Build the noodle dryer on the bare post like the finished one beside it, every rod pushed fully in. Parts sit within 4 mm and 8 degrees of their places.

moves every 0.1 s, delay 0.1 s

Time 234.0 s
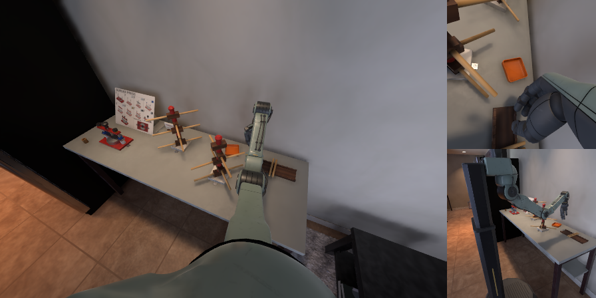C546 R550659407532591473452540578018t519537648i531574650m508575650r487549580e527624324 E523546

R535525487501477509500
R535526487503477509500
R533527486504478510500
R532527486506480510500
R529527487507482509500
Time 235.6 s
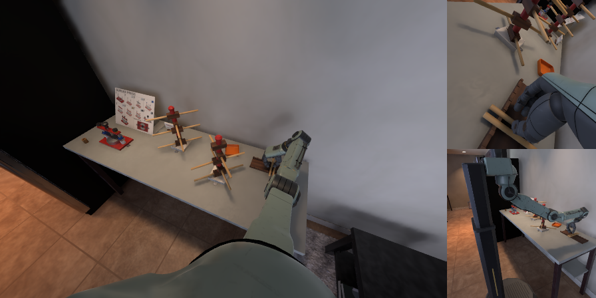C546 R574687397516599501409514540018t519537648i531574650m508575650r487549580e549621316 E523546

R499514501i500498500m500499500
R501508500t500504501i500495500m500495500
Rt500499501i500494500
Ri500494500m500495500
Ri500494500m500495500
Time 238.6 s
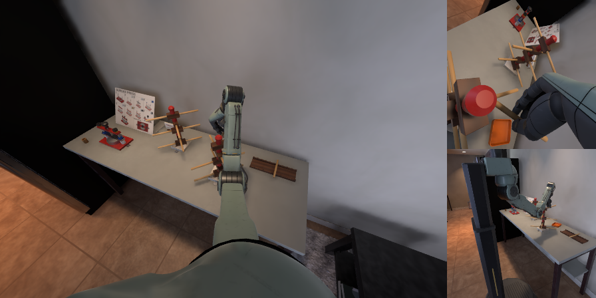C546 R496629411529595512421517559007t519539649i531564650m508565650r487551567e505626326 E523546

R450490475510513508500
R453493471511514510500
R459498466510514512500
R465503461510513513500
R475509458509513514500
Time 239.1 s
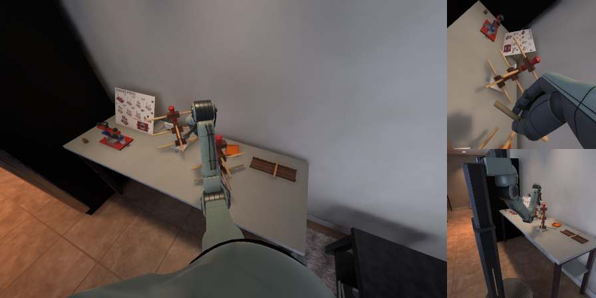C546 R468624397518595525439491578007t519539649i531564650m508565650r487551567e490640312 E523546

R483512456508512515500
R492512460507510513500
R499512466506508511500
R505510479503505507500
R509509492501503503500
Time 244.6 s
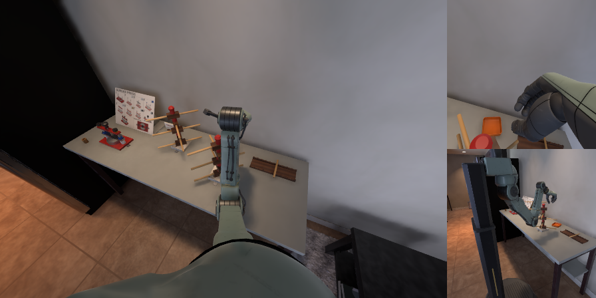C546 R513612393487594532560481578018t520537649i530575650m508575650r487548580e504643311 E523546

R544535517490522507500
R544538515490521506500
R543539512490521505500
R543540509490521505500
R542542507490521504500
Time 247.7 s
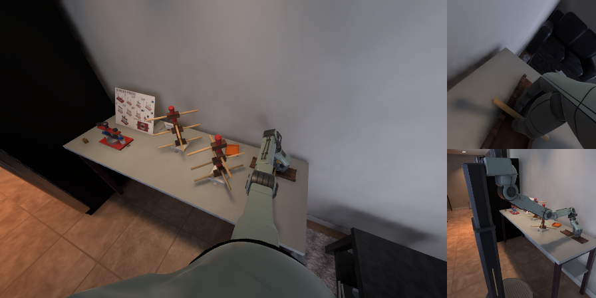C546 R585693398487599506591514460009t520541649i531570650m508569650r487548580e533623323 E523546

Rt501513496i499495498m499495497
R500496500r500500496
R500488500m499494497r500500497
R498480502501496501500r500500497
R493475505502490503500r500500497
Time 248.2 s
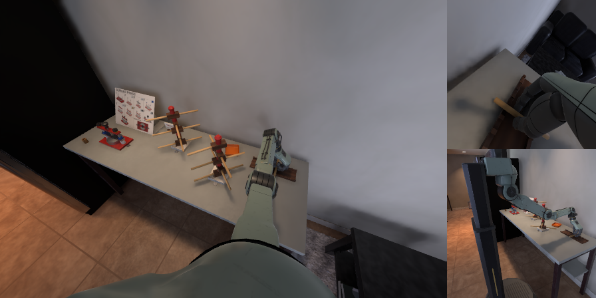C546 R585690398487599506591514461007t520544648i531571650m508570650r487548574e533624322 E523546

R489474507502484504500r500501497
R485473509504478504500
R482474509505474504500r500501497
R480474508506473504500
R479473507506472503500
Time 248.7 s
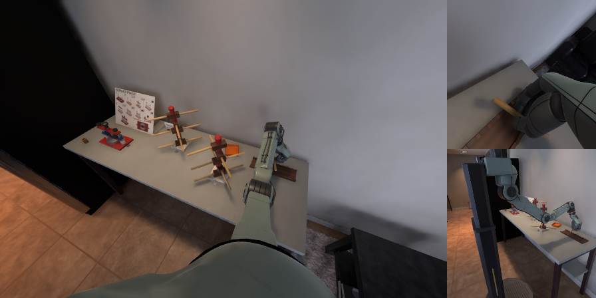C546 R578676402479598506597521493007t520544648i531571650m508570650r487550571e531631317 E523546

R478474505507472501500t501510497r500501498
R477473504508471500500
R476473503509471500500
R476473502509471499500
R475473501509472498500
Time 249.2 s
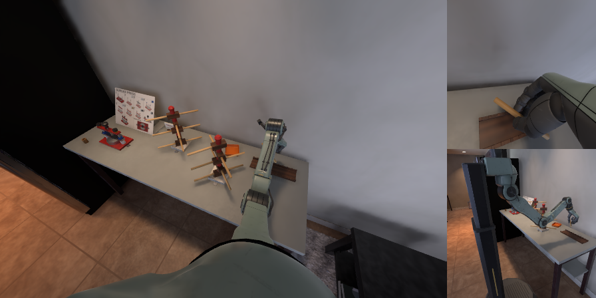C546 R564660405475597507583518553007t520544648i531571650m508570650r487551568e528640310 E523546

R473473499510472497500
R473473498511472496500
R472474496511472495500
R471475495511472494500
R470478493511472494500
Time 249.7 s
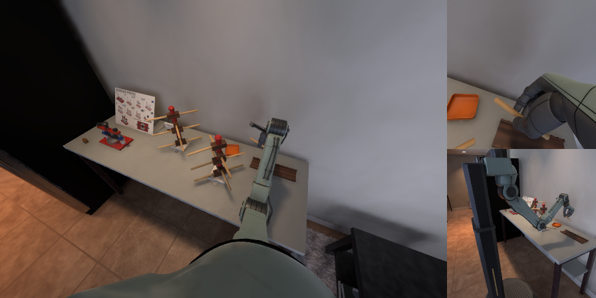C546 R551646405479597512549500587007t520544648i531571650m508570650r487551568e527644305 E523546

R470479492511472494500
R469481491512472493500
R468482491513473493500
R468484490512474494500
R470488489511477495500
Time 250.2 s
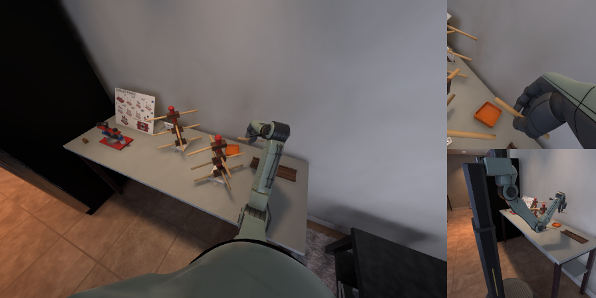C546 R534635401485596525497475597007t520544648i531571650m508570650r487551568e526648301 E523546

R473493490509482496500
R479499492506489498500
R486502495503495500500
R494501498
R499501500499499501500
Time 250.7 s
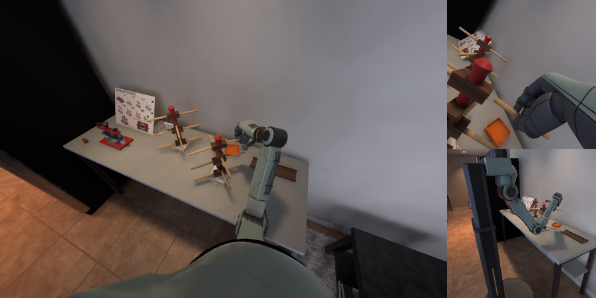C546 R521631397484593534468462587007t520544648i531571650m508570650r487551568e523651297 E523546

Ri498494498r500501500
hold
R499499499500500500500
R497498498500498499500
R496498497
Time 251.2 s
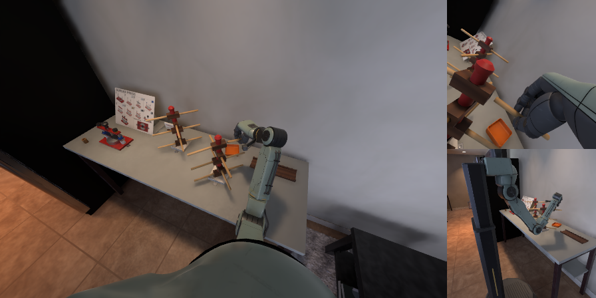C546 R520631396483593533467463587007t520544648i530571650m508570650r487552568e523651297 E523546

R495499498
R494500498
R493500497
R494500497
hold
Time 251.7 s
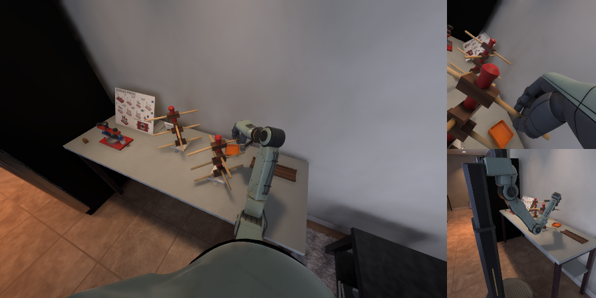C546 R517631395483593533466463586007t520544648i530571650m508570650r487552568e522652296 E523546

hold
hold
hold
R496500498t501512496i499493497m500493497
R491501496500499501500t501514495i499491497m500492496
R490501496
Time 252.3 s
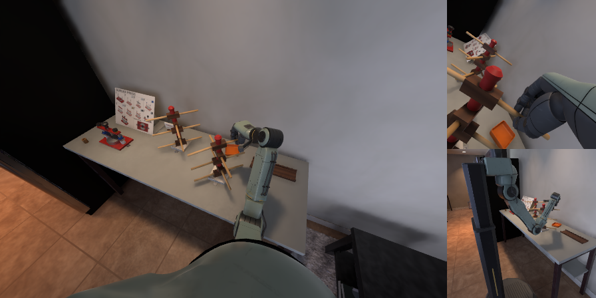C546 R515631394482593533465463586007t520544648i530570649m508570649r487552568e521652296 E523546

R492501497500500501500
R495500498t501515495
R497500498
R498500499
R498500499
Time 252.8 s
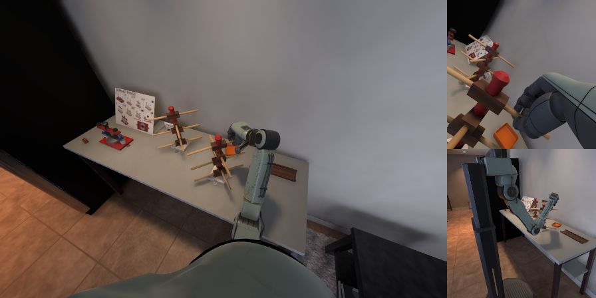C546 R512631393482593533466463586007t520544648i530570649m508570649r487552568e520653295 E523546

R498500499500500501500
hold
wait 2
R498500499t501507498i499496499m500496499
R497500499t501500500i500499500m500499500
Rt500499500i500501500m500501500
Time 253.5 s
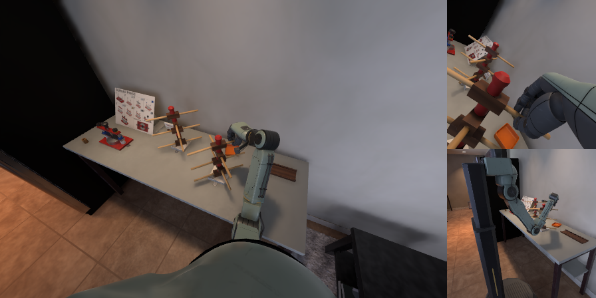C546 R511631393481592533466462586007t519544648i530570650m509570649r487552568e519654294 E523546

hold
Rt501500500i500501500m500501500
Rt501500500i500502500m500502500
Rt501495500i500506500m500506500r500500501
Rt500492500i500506500m500506500r500498505
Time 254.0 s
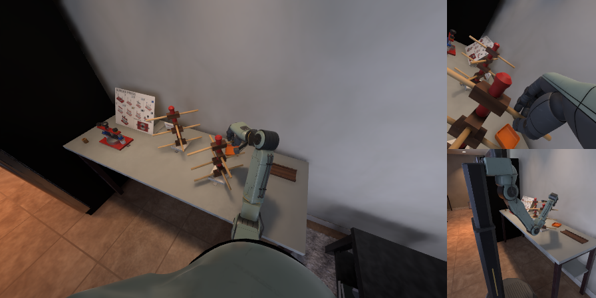C546 R511631392481592533466462586012t519542649i530572650m509572650r487552568e519654294 E523546

Rt500494500r500499506
Rr500499506
R502498500r500499506
R507488497r500499505
R511476496t500498500i501501500m500502500r500499504
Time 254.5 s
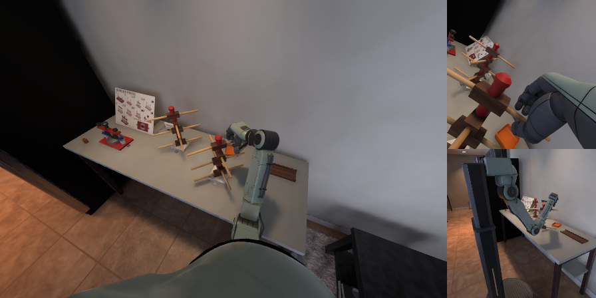C546 R511631392481592533466462586023t519535649i530578650m509578650r487550575e520653295 E523546

R513465502t500495500i501505500m500505500
R512461508t500491500i500508500m500508500
R509468509t500489500i500511500m500510500
R506478507t500491500m500509500r500500501
R503488503i500505500
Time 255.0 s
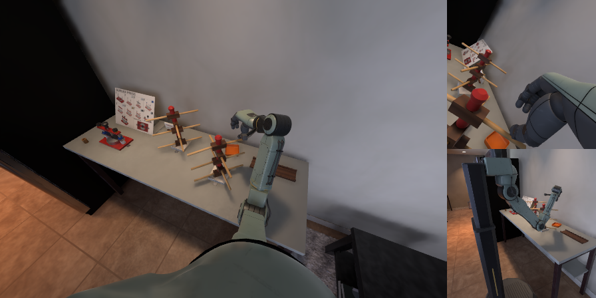C546 R517614394481592533466462586040t519527649i531586650m509585650r487549579e526644306 E523546

R501496501
hold
hold
hold
hold
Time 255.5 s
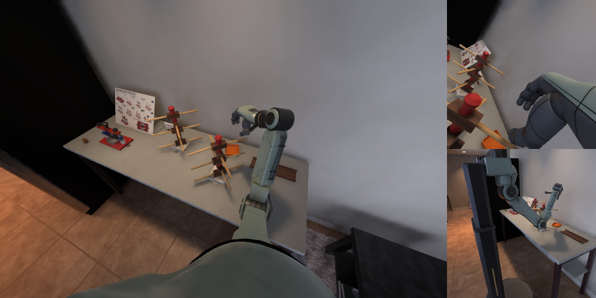C546 R518611395481592533466462586050t519522649i531590650m509591650r487549580e527642308 E523546

hold
hold
hold
hold
hold
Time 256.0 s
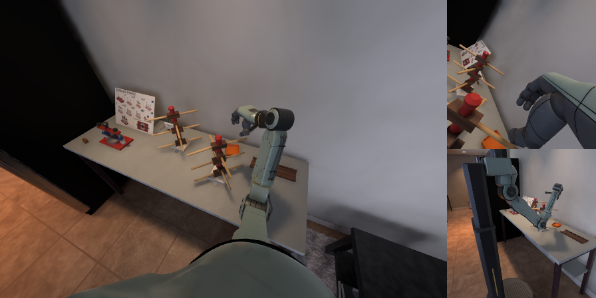C546 R518611395481592533466462586050t519522649i531590650m509591650r487549580e527642308 E523546

done
